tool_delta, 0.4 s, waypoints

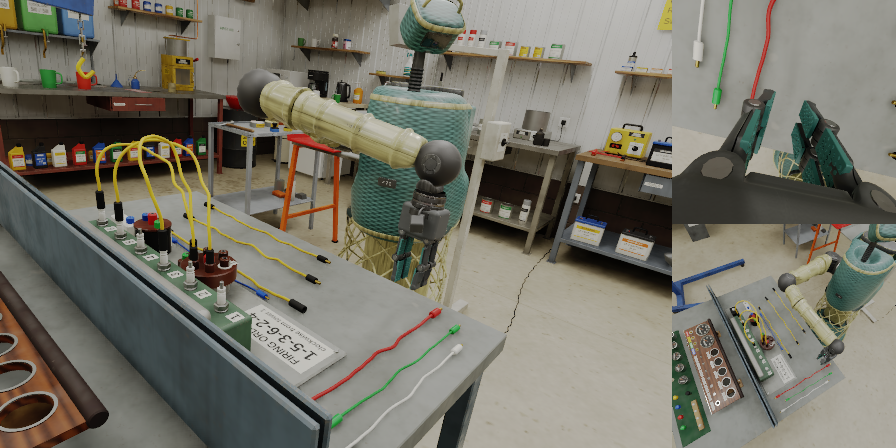R 192 377 782, -7 100 -6, -76 -1 65, 33. Base. Camera 467, 4 34 94, 99 -11 0

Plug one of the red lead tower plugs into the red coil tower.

R470446547501490500500 B500500500
